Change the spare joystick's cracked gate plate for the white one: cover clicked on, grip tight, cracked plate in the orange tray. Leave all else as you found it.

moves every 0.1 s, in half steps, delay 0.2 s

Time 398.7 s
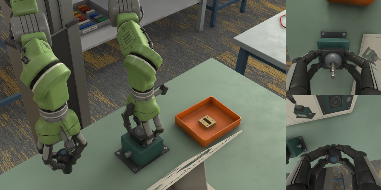C541 R450669384500600500414500449012t519486645i518515645m482514645r482487645e423623455 L498688421500600500563500423049t519531646i518467646m482467646r482532646e484629498

Ri508470484m508472485r508527486 Lt500502499i500499499m500499499r500501499
Ri508470484m508472485r508527485 L499498504t500505500i500496500m500496500r500505500
Ri508470484m508472485r508527485 Lt500510501i500491500m500491500r500509500
Ri508470484m508472485r508527486 Lt500508501i500492500m500492500e501482496
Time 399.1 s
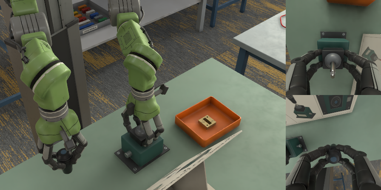C541 R450669384500600500414500449012t519486645i518515645m482514645r482487645e423623455 L498687421500600500564500423054t519534645i518464646m482464646r482534646e484628497

Ri508470484m508472485r508527486 Li500496500m500495500
Ri508470484m508472485r508527486 Le501484496
Ri508470484m508472485r508527485 Le501486496
Ri508470484m508472485r508527485 L500494502
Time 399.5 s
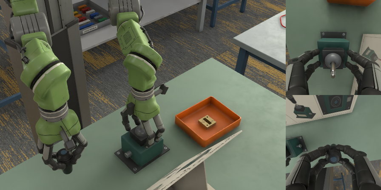C541 R450669384500600500414500449012t519486645i518515645m482514645r482487645e423623455 L498687421500600500563500423070t519543646i518457646m482457647r482542646e484628497

Ri508470484m508472485r508527486 L500474502
Ri508470484m508472485r508527486 L499446504
Ri508470484m508472485r508527486 L501418504
R501496506i508470484m508472485r508527485 L506402509
R518490519500492500500i508470484m508472485r508527485 L527416533
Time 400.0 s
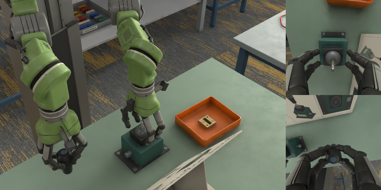C541 R450669384500600500414500449012t519486645i518515645m482514645r482487645e423623454 L498680421500600500563500423070t519543646i518457646m482457647r482542646e484626497

R538484535500484500500i508470484m508472485r508527486 L548442560
R561476553500474500500i508470484m508472485r508527486 L565472579
R576470563500468500500i508470484m508472485r508527486 L574488587
R581468568500466500500i508470484m508472485r508527485 L577498591
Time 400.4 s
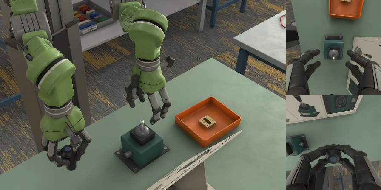C541 R454667387500600500417500445012t519486645i518515645m482514645r482487645e424622456 L503666427500600499563499423070t519543646i518457646m482457647r482542646e486624500

R581468570500468500500i508470484m508472485r508527485 L574498587
R581468570502470500500i508470484m508472485r508527486 L574498585
R581470568502472500500i508470484m508472485r508527486e523494502 L574498585
R581478568502472500500i508470484m508472485r508527486 L572498584
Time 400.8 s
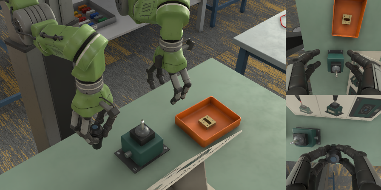C541 R470661400499600499432499427012t519486645i518515645m482514645r482487645e426619460 L518665444500600499563499423070t519543646i518457646m482457647r482542646e490626512

R580486566500470498500i508470484m508472485r508527485 L565498579
R571496561502472498500i508470484m508472485r508527485 L552498565
R557500550502476498500i508470484m508472485r508527486 L538498546
R540500535502482498500i508470484m508472485r508527486 L519500523
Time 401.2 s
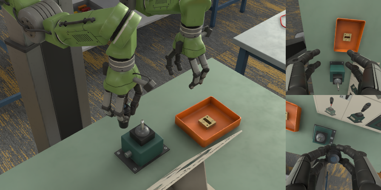C541 R489657415499600499451499413012t519486645i518515645m482514645r482487645e432617460 L534664462500600499564500423070t519543646i518457646m482457647r482542646e494626524

R527500523500488498500i508470484m508472485r508527486 L504500509
R513500512500494500500i508470484m508472485r508527485 Le496472503
Ri508470484m508472485r508527485
Ri508470484m508472485r508527486 L498498500
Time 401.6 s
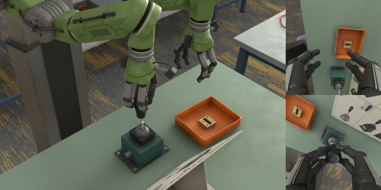C541 R497657421500600500461500408012t519486645i518515645m482514645r482487645e435617460 L538664466500600500563500423070t519543646i518457646m482457647r482542646e494626525

Ri508470484m508472485r508527486
Ri508470484m508472485r508527486
Ri508470484m508472485r508527486
Ri508470484m508472485r508527486
Ri508470484m508472485r508527486 L498498500
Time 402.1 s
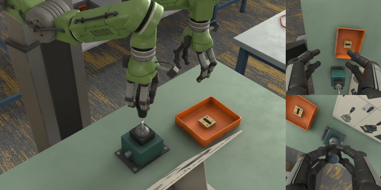C541 R498657421500600500462500408012t519486645i518515645m482514645r482487645e435617460 L538664466500600500563500423070t519543646i518457646m482457647r482542646e494626525

Ri508470484m508472485r508527486
Ri508470484m508472485r508527486
Ri508470484m508472485r508527486
Ri508470484m508472485r508527486
R498506502i508470484m508472485r508527486
R498520502i508470484m508472485r508527486
R498524502i508470484m508472485r508527486
R496516503i508470484m508472485r508527486
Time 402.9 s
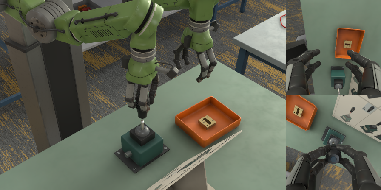C541 R498659421500600500461500408012t519486645i518515645m482514645r482487645e435618460 L538664466500600500563500423070t519543646i518457646m482457647r482542646e494626525

R496508503500500498500i508470484m508472485r508527486
R498506502i508470484m508472485r508527486
R498504502i508470484m508472485r508527486
R498504502i508470484m508472485r508527486
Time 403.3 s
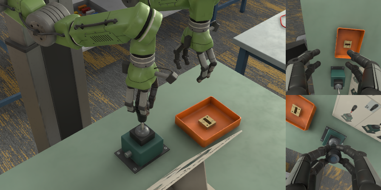C541 R498662422500600500461500408012t519486645i518515645m482514645r482487645e434621461 L538664466500600500563500423070t519543646i518457646m482457647r482542646e494626525

R498504502i508470484m508472485r508527486
R498504500i508470484m508472485r508527486e500494500
Ri508470484m508472485r508527486e500490500
R498500502i508471484m508472485r508527486
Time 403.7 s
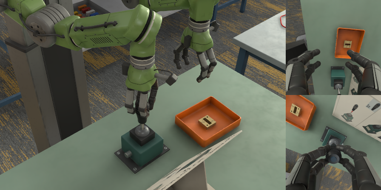C541 R498663422500600500462500408012t519486645i518515645m482514645r482487645e434621461 L538664466500600500563500423070t519543646i518457646m482457647r482542646e494626525

Ri508471484m508472485r508527486
Ri508471484m508472485r508527486
Ri508471484m508472485r508527486
R498500502500524500500i508470484m508472485r508527486
R498500502500566500500i508470484m508472485r508527486
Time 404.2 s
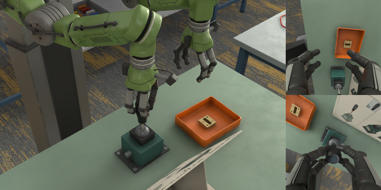C541 R498663422500600500461500408012t519486645i518515645m482514645r482487645e434620461 L538664466500600500563500423070t519543646i518457646m482457647r482542646e494626525

R498500502500596500500i508470484m508472485r508527486
R498500500500608500500i508471484m508472485r508527486e505514497
R498500500500610500500i508471484m508472485r508527486e504502497 Le502502498
R498500500500610500500i508471484m508472485r508527486e502500500
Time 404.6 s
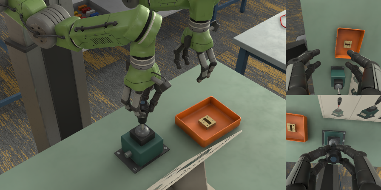C541 R498663422500600500417500445012t519486645i518515645m482514645r482487645e435623460 L538664466500600500563500423070t519543646i518457646m482457647r482542646e494626525

R498500502500610500500i508471484m508472485r508527486e502502500
R498500502500610500500i508470484m508472485r508527486e502504500
R498500502500610500500i508470484m508472484r508527485e500500500
R498500502500610500500i508470484m508472484r508527485e500500500
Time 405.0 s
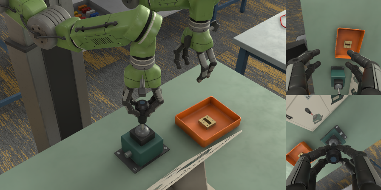C541 R498663421500600500401500510012t519486645i518515645m482514645r482487645e435623460 L538664466500600500564500423070t519543646i518457646m482457647r482542646e494626525

R496500503500610500500i508471484m508472485r508527486e502502500
R496500503500610500500i508470484m508472485r508528486e502502500
R498500502500610500500i508470484m508472484r508528485e500500500
R496500503500610500500i508470484m508472484r508528485e502498500
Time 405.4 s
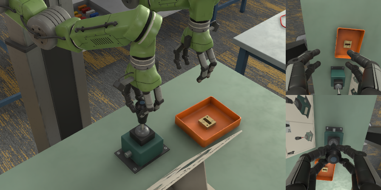C541 R498663421500600500445500583012t519486645i518515645m482514645r482487645e435623460 L538664466500600500563500423070t519543646i518457646m482457647r482542646e494626525

R496500503502610500500i508470484m508472484r508528485e502502498
R498500502502610500500i508471484m508472485r508528485e502502498
R498500502500610500500i508471484m508472484r508528485e500500500
R498500502500610500500i508471484m508472484r508527485e500500500
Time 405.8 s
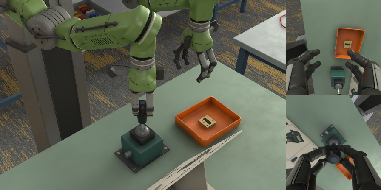C541 R498663421500600500520500598012t519486645i518515645m482514645r482487645e435623460 L538664466500600500563500423070t519543646i518457646m482457647r482542646e494626525

R498500502500610500500i508471484m508472484r508528485e502504500
R498500502500610500500i508471484m508472484r508528485e502504500
R498500502500610500500i508470484m508472484r508528485e500502500
R498500502500610500500i508470484m508472484r508528485e500502500
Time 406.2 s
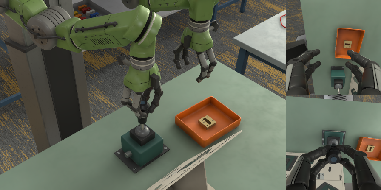C541 R498663421500600500578500563012t519486645i518515645m482514645r482487645e435623460 L538664466500600500563500423070t519543646i518457646m482457647r482542646e494626525

R498500502500610500500i508470484m508472484r508528485e500502500
R498500502500610498500i508470484m508472484r508528485e500502500
R498500502500610498500i508470484m508472484r508528485e500500500
R498500502500610500500i508471484m508472484r508528485e502502500
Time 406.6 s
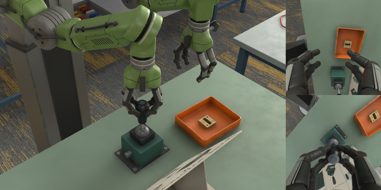C541 R497663421500600500598500480012t519486645i518514645m482514645r482487645e435623460 L538664466500600500563500423070t519543646i518457646m482457647r482542646e494626525

R500500502500610500500i508470484m508472484r508527485e502502498
R500500502500610500500i508471484m508472484r508527485
R498500502500586498500i508471484m508472484r508528485
R500500502500544498500i508470484m508472484r508528485
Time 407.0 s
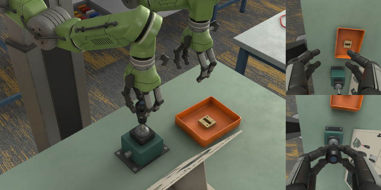C541 R497663421500600500555500416012t519486645i518515645m482514645r482487645e435624460 L538664466500600500563500423070t519543646i518457646m482457647r482542646e494626525

R500500502500514500500i508470484m508472484r508528485
Ri508470484m508472484r508528485
Ri508470484m508472484r508528485
Rt499511495i503484494m503485494r503515494
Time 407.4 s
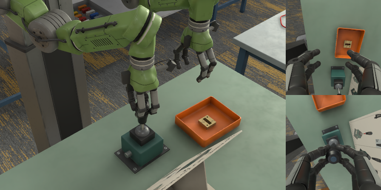C541 R497663421500600500536500407012t519486645i518515645m482514645r482487645e435625460 L538664466500600500563500423070t519543646i518457646m482457647r482542646e494626525

Rt500501500i500499500m500499500r500501500
Rt500499500i500501500m500501500r500499500
Rt500499500i500501500m500501500r500499500
Rt499498500i500502500m500502500r500499500
Rt499497500i500502500m500502500r500498500
Rt499491500i500508500m500508500r500490500
Rt500489500i500510500m500510500r500488500
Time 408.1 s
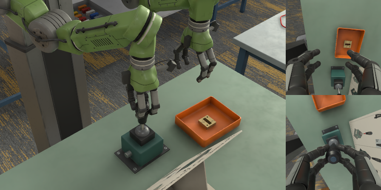C541 R498663421500600500536500407017t519484645i518517646m482517645r482485646e435625460 L538664466500600500563500423070t519543646i518457646m482457647r482542646e494626525

Rt500493501i500508501m500509501r500489501
Ri500503501m500504501r500496501
R496498501500476500500
R496498501500436500500
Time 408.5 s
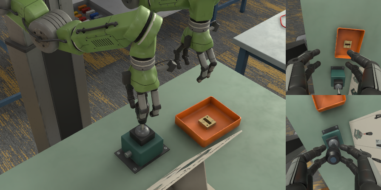C541 R498663421500600500537500407037t518473646i518526646m482526646r482473646e435625460 L538664466500600500563500423070t519543646i518457646m482457647r482542646e494626525

R498498502500406500500m500499500r500501500
R500496502500394500500
R498496502500392500500
R498498500500394500500
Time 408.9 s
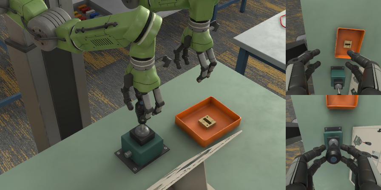C541 R498663421500600500576500435036t518474646i518526647m482526646r482473647e435622460 L538664466500600500563500423070t519543646i518457646m482457647r482542646e494626525

R498498500500394498500
R498496502500392498500e498490500
R498496502500392500500e502498500
R498498502498394500500
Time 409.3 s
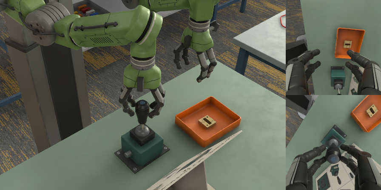C541 R498663421500600500600500506036t518474646i518526647m482526646r482474647e434619461 L538664466500600500563500423070t519543646i518457646m482457647r482542646e494626525

R500498502500394500500e502498500
R498496502500392500500e504500497
R498496500500392500500e504502497
R498496502500392500500e502500500
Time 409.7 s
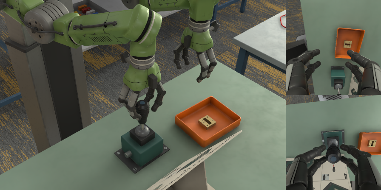C541 R498663421500600500575500566036t518474646i518526647m482526646r482474647e434619461 L538664466500600500563500423070t519543646i518457646m482457647r482542646e494626525

R498496502500394500500e502500500
R498498502498392500500e502500500
R498498502498392500500e502498500
R498496502500392500500e502498500
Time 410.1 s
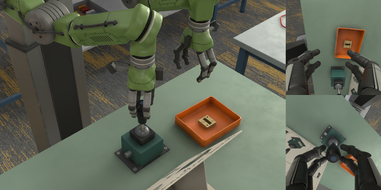C541 R498662421500600501498499600036t518474646i518526647m482526646r482474647e434619461 L538664466500600500563500423070t519543646i518457646m482457647r482542646e494626525

R498496500500394500500e502500498
R498498500500394500500e502502498
R498498502500394500500e502500500
R498496502500392498500e502498500
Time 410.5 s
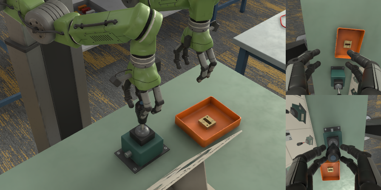C541 R498662421500600500429500571036t518474646i518526647m482526646r482474647e434619461 L538664466500600500563500423070t519543646i518457646m482457647r482542646e494626525

R498496502500392498500e502500500
R498496502500392500500e502502498
R498496502500394500500e504500497
R498498500500394500500e502500500
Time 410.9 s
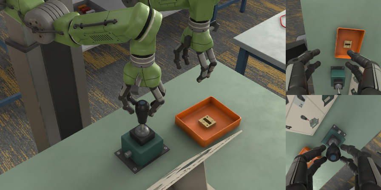C541 R498661421500600500401500511036t518474646i518526647m482526646r482474647e434619461 L538664466500600500563500423070t519543646i518457646m482457647r482542646e494626525

R498498500500416500500
R498498502500456500500
hold
hold
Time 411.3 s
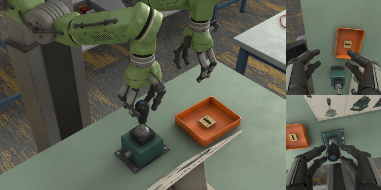C541 R498661421500600500418500443036t518474646i518526647m482526646r482474647e434618461 L538664466500600500563500423070t519543646i518457646m482457647r482542646e494626525

hold
Rt500505500i500494500m500495500r500506500
Rt500511500i500489500m500489500r500512500
Rt500504499i500493498m500494499r500507498
Rt500515495i500477491m500477492r500523491
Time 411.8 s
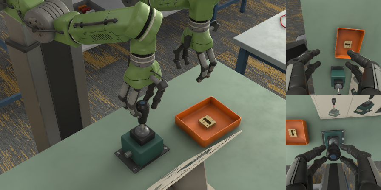C541 R498661422500600500421500439031t518476646i518523647m482524646r482476647e434618461 L538664466500600500563500423070t519543646i518457646m482457647r482542646e494626525

Rt501500500i500499500m500498500r500503500
Rt500506498i500490497m500491497r500509497
Rt500519492i500472487m500474488r500527487
Rt500531482i500457471m500459472r500542471
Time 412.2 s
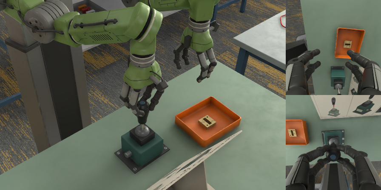C541 R497661421500600501421500439018t518483645i518516645m482515645r482485645e434618461 L538664466500600500563500423070t519543646i518457646m482457647r482542646e494626525

R500498500500522500500t500532481i500456468m500458470r500543469
R500498502500562498500t499528483i500458470m500460472r500541471
R500496502498594498500t498525485i500460473m500462474r500540473
R500496502500606500500t498524486i500461474m500463475r500539474
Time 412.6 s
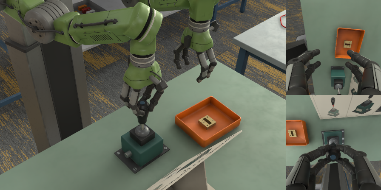C541 R497661421500600501415500448011t520487644i518514645m482513644r482487645e434619461 L538664466500600500563500423070t519543646i518457646m482457647r482542646e494626525

R500496500500608500500t498523487i500461475m500464476r500538475e504506497
R500496500500608500500i500462475e500498500
R498496500498608500500m500464477r500537476e500498500
R498496500498608500500i501462476m501465477e502502500
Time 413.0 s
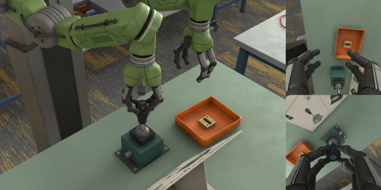C541 R498661422500600501401500511011t520487644i518514645m482513644r482487645e435621460 L538664466500600500563500423070t519543646i518457646m482457647r482542646e494626525

R498498500498606500500e502500500
R498498500500608500500t498522488i501462476m501465478r501537477e502498500
R498498500500608500500e502498500
R498498500500608500500
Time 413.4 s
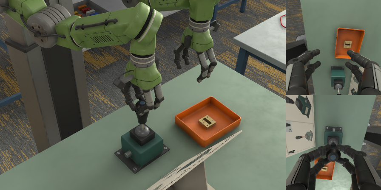C541 R498661422500600500436500577011t520487644i518514645m482513644r482487645e435621460 L538664466500600500563500423070t519543646i518457646m482457647r482542646e494626525

R498498500498606500500i501463476m501465478r501536477e502502500
R498498500500606500500e502496500
R498498500500608502500e502496500
R496498501500608502500i501463476m501465478r501537476e504500497
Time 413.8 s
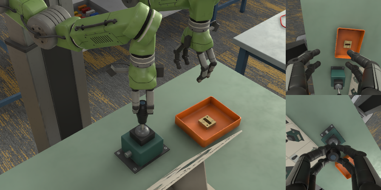C541 R498661421501600500507500600011t520487644i518514645m482513645r482487645e435622460 L538664466500600500563500423070t519543646i518457646m482457647r482542646e494626525

R496498503500608500500i501463476m501465478r501537476e502500500
R496498503500608500500i501462476m501465478r501536477e500498500
R496498503500606500500t497522488i501462475m501465478r501536477e502498498
R496498503500606500500i502462476m502465478r502536477e504498497
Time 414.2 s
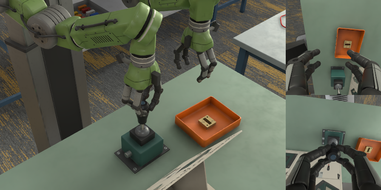C541 R498661421500600500575500567011t520487644i518514645m482513644r482487645e435622460 L538664466500600500563500423070t519543646i518457646m482457647r482542646e494626525

R496498503502608500500i502463476m502465478r502536477e504498497
R498498502502608500500i502462475m502465477r502536476e504498497
R498498502502608500500i502462475m502465478r502536477e504498497
R498498502500608500500i502462475m502465478r502537477e502498498
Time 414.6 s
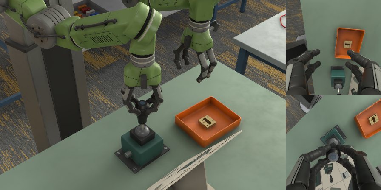C541 R498662421500600500600500496011t520487644i518514645m482513645r482487645e435622460 L538664466500600500563500423070t519543646i518457646m482457647r482542646e494626525

R498498502502606500500i502462475m502465478r502537476e502500498
R498498502502606500500i502462475m502465478r502537476
R498498502502584500500i502462475m502465477r502537476
R499498504500544500500i502463475m502465477r502537476
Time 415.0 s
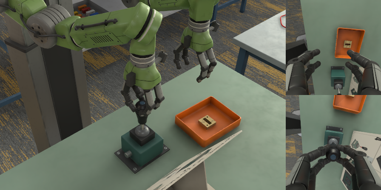C541 R498662421500600500569500428011t520487644i518514645m482513645r482487645e435622460 L538664466500600500563500423070t519543646i518457646m482457647r482542646e494626525

Ri502463476m502465478r502537477
Ri502462475m502465478r502537476
Ri502462475m502465477r502537476
Rt499512495i501479490m501481491r501520490
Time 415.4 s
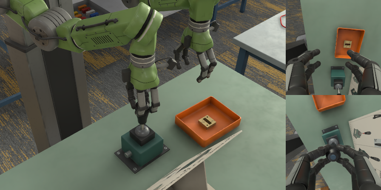C541 R498662421500600500537500407012t520487644i518514645m482513644r482487645e435624460 L538664466500600500563500423070t519543646i518457646m482457647r482542646e494626525

Rt499500500i500499500m500499500r500501500
Rt500499500i500501500m500501500r500499500
Rt500499500i500501500m500501500r500499500
Rt500498500i500501500m500501500r500499500
Rt499497500i500502500m500502500r500498500
Rt499491500i500508500m500509500r500491500
Rt498489501i500510500m500511501r500489501
Ri500510500m500511501r500489501
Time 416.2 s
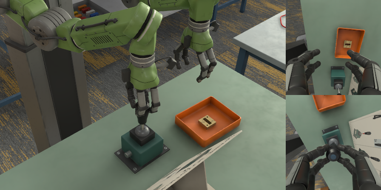C541 R497661421500600500537500407018t520483645i518518646m482516645r482484645e435623460 L538664466500600500563500423070t519543646i518457646m482457647r482542646e494626525

Rt499497502i500504501m500505501r500496501
R498498500500478500500t500500501i500500501m500501501
R498498500500438500500
R498498500500406500500
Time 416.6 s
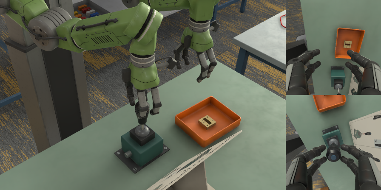C541 R498661422500600500539500408038t518473646i518528646m482528646r482473646e435623460 L538664466500600500563500423070t519543646i518457646m482457647r482542646e494626525

R498498502500394500500m500499500
R498498502500392498500
R498498502500394498500
R498500502500394500500e500494500
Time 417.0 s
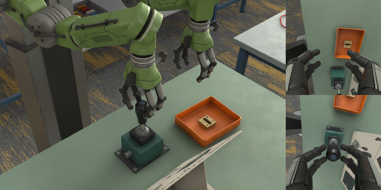C541 R498661421500600500587500451036t518474647i518526647m482527647r482474646e435620461 L538664466500600500563500423070t519543646i518457646m482457647r482542646e494626525

R498500502500394500500
R498498500500392500500e502500500
R498498500498392500500
R498498502498392500500e504502499
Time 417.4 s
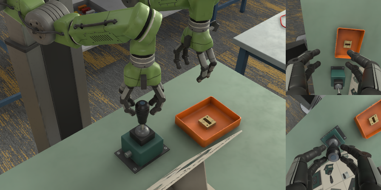C541 R498662422500600500599500515036t518474647i518526647m482526647r482474646e434619461 L538664466500600500563500423070t519543646i518457646m482457647r482542646e494626525

R498498502500394500500
R498498502500394500500e504500497 Le502498498
R498498502500394500500e504500497
R498500502500392500500
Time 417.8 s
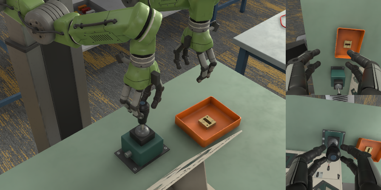C541 R498661421500600500560500580036t518474647i518526647m482526647r482474646e434618461 L538664466500600500563500423070t519543646i518457646m482457647r482542646e494627525

R498500500500392500500
R498498502500392500500
R498498502498394498500
R498498502500394498500
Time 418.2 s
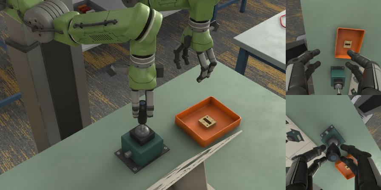C541 R498662421500600501488499599036t518474647i518526647m482526647r482474646e434617461 L538664466500600500563500423070t519543646i518457646m482457647r482542646e494626525

R498498502500394500500
R500498500498392500500
R498500502498392500500
R498498502500394500500
